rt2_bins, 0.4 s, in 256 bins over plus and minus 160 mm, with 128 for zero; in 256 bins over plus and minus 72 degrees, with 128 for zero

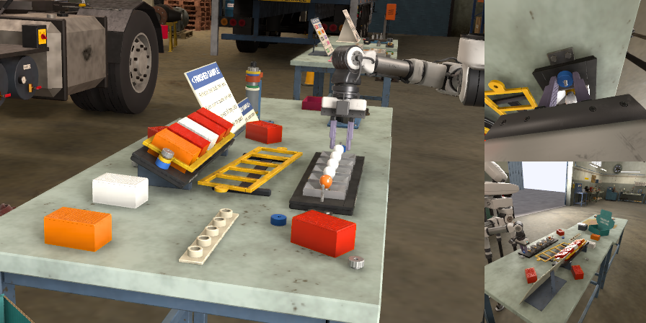R 559 -106 46, 0 17 -98, -100 2 0, 29. Base. Camera 464 1582 427, 20 -95 -25, -98 -21 4

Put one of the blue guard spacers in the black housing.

0 128 128 119 128 128 128 160 128 128 128
